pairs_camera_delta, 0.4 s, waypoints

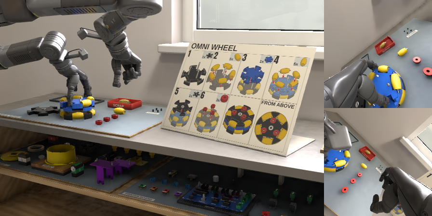R -122 -65 1330, 0 97 23, 34 -21 92, 26, tips 16 19 106, 17 75 107, 6 44 74, -10 40 66, -21 39 59. L -288 -27 1475, 0 98 22, -41 20 -89, 87, tips 15 5 124, 23 -97 125, 6 -97 125, -10 -43 56, -22 -42 51. Base. Camera 361, -1 -98 -22

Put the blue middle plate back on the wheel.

R: position x=+0 y=+0 z=+0 index index_x=+0 index_y=+0 index_z=+0 middle middle_x=+0 middle_y=+0 middle_z=+0 ring ring_x=+0 ring_y=+0 ring_z=+0 little little_x=+0 little_y=+0 little_z=+0 | L: position x=+0 y=+10 z=+3 rotation rx=+0.0 ry=+0.1 rz=-0.1 grip=-15 thumb thumb_x=+0 thumb_y=-24 thumb_z=+1 index index_x=-1 index_y=+14 index_z=+1 middle middle_x=+0 middle_y=+12 middle_z=+0 ring ring_x=+0 ring_y=+0 ring_z=+0 little little_x=+1 little_y=+1 little_z=+1 | base forward=+0 left=+0 turn_left=+0.0
